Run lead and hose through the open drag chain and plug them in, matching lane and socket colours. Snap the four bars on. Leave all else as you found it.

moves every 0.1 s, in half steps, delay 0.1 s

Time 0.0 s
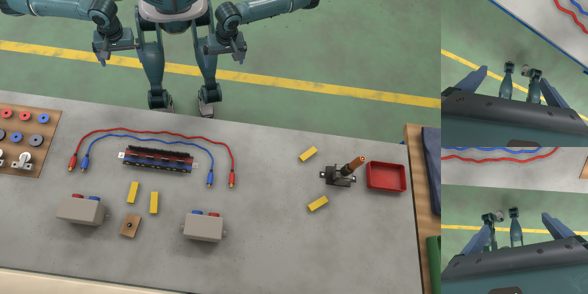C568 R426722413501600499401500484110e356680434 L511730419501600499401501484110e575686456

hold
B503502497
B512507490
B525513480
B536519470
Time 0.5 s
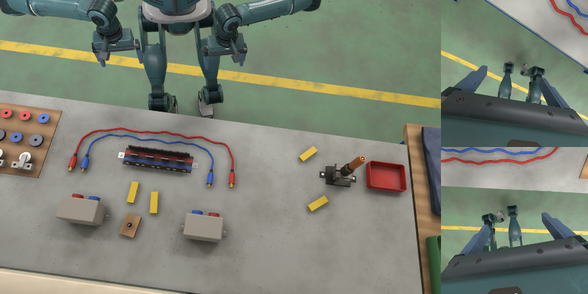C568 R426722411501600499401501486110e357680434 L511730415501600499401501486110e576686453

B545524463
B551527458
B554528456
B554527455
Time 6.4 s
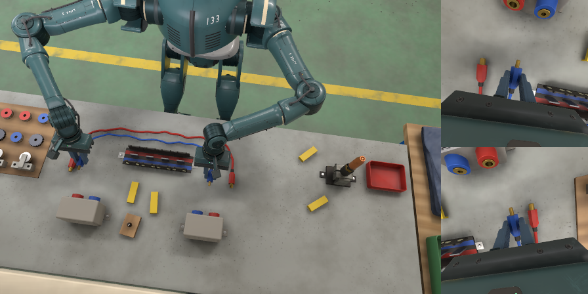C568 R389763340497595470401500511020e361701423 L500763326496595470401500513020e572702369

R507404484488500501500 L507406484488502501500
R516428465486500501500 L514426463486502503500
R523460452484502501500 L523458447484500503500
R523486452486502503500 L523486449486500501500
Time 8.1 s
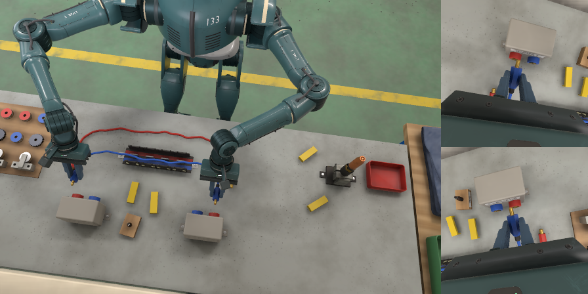C568 R394750321495589456401501512020e367697413 L504749306494589455401500514020e573697370

R516550497506500502500 L484548501506500500500
R530544498514500499500 L470544508514500499500
R540536500520502497500 L459536511520500497500
R548532499520502497500 L453530513522500497500
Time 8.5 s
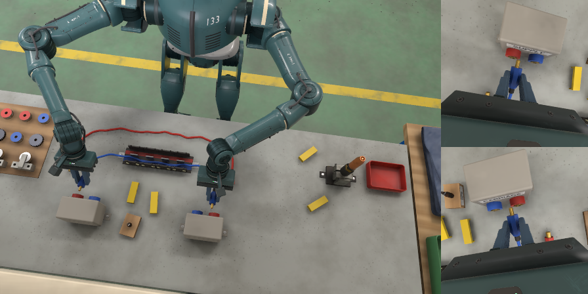C568 R397760320495591460401500512020e370700409 L501760306494591460401500514020e568702368

R544526501518502497500e536502460 L457522513518500497500
R536520502516502497500e530496470 L467520512514500499500
R520510501e517500483 L480510507508500500500
R506502500502500500500 L492504502504500500500
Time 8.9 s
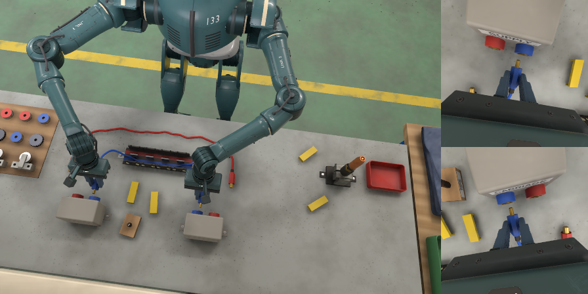C568 R406766320497596473401500513020e377701401 L492765308496596473401500514020e557704365

hold
hold
hold
R500500494502500500500 L499500490
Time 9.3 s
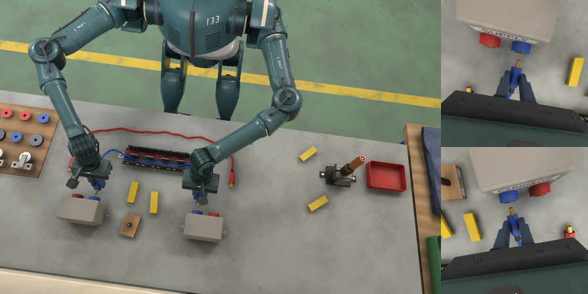C568 R407766319497597474401500513020e378701400 L491766309496597475401500515020e555705365

R497502486 L499502480
R497502480 L497502476
R497500480 L497500478
hold
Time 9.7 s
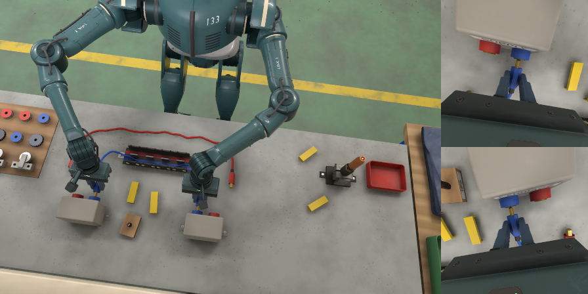C568 R406767317497597475401500512020e380702398 L491766306496597475401500515020e553706365

L500500492
R500500494
hold
R500500492 L500500492
R499498486 L499500486
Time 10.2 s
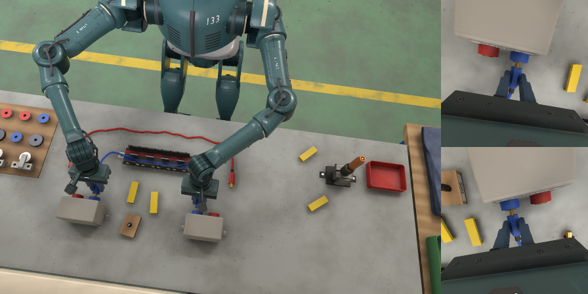C568 R406767316497597476401500512020e381702398 L490766305496597476401500515020e551706365

R497498478 L497500480
R497498476 L497498476
R496498472 L496500472
L498500472
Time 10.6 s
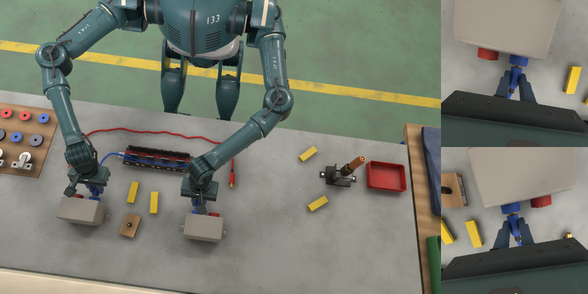C568 R406767315497597477401500512020e383703396 L490766303497597477401500515020e549706364

hold
hold
R499500488 L499500488
R500500494 L500500494
R500500500 L500500500
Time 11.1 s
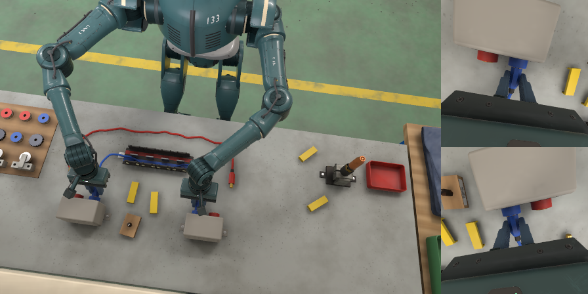C568 R406767314497597477401500513020e383703395 L490766302497597476401500515020e548706364

R500500506 L502500504
hold
L502498504
hold
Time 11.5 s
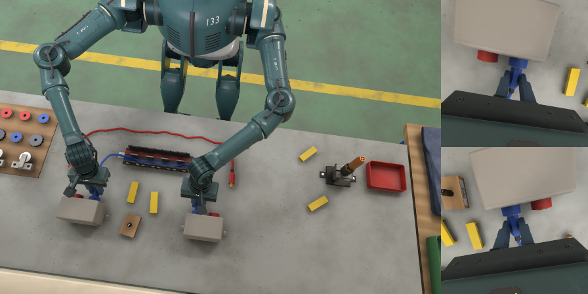C568 R405767314497597475401500512020e382702397 L490767302496597475401500515020e551706364

hold
R500498506500502500516 L502498504500500500516
hold
R500498502500500500500
L500500500
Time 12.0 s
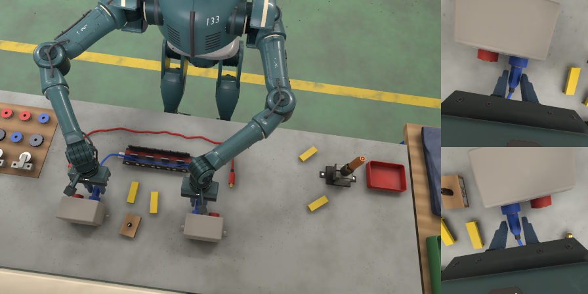C568 R406766315497597474401500513035e381702397 L490766303496597475401500515031e551706365

hold
hold
hold
hold
R500480500 L500480500
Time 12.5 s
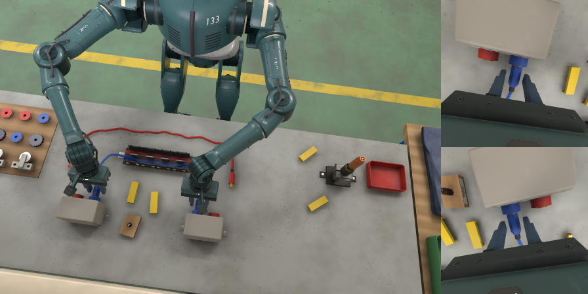C568 R406767314497597475401500513036e381702397 L490766303496597475401500515036e551706365

R496458504500500500506 L504458504500498500506
R479444523 L521446521
R459448545 L542448539500496500500
R438466564 L564466558500494500500
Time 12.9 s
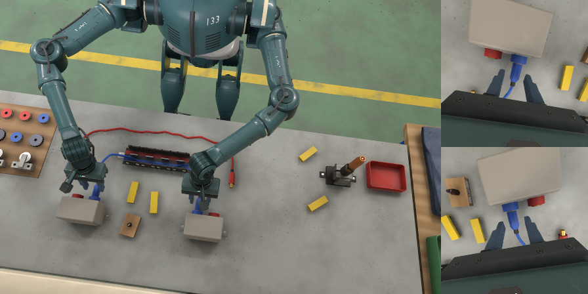C568 R404759316497597475401500513042e379699399 L492759305496597474401500514042e554702365

R429490577 L575490572500494500500
R423506581502502500500 L581506575502494500500e600488536
R425514579 L579514573502494500500e593492540
R436520568 L568520564502494500500e574502538
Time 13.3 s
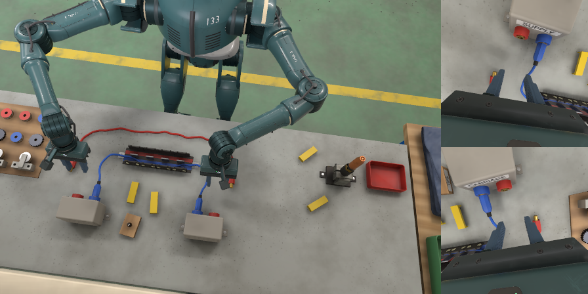C568 R389755332496597474401500513042e365698415 L507755319497596473400500510042e575698371

R449526555 L553526553e558510533
R470530532500500500500 L532532530502498500500
R489530511 L513532509
R498520500 L502522502
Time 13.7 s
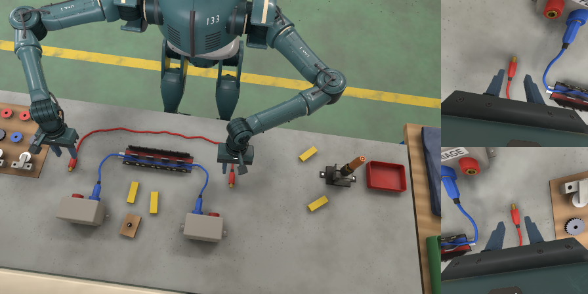C568 R378760344496597474401500513042e359700428 L519760329498596473400500507042e587700377

hold
hold
hold
hold
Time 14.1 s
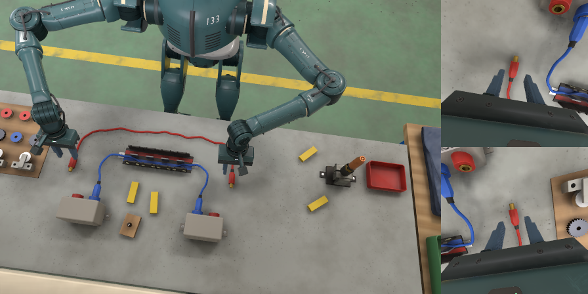C568 R378763344496597474401500514042e359701428 L519763329498597474400500507042e587701377

R502518496 L502516496
R502534492 L502532494
R502544492 L502544494
R500544494 L502542494
